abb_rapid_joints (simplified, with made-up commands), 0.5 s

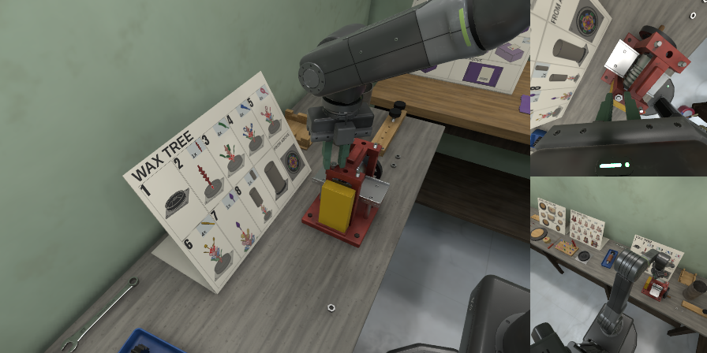R joints 8 29 92 0 59 -137, 495 -130 181, 0 0 -100, -78 -62 0, 20. Torso joints 454. Camera 326 355 626, 42 -59 -69, -84 -54 -5
MoveAbsJ [8.4,29.4,91.8,0.0,59.0,-136.8], v10, fine, tool0;
g_MoveTo 20.1;
Set_torso [454.3];

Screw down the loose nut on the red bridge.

MoveAbsJ [8.5,29.4,91.7,0.0,59.1,-136.9], v10, fine, tool0;
g_MoveTo 6.1;
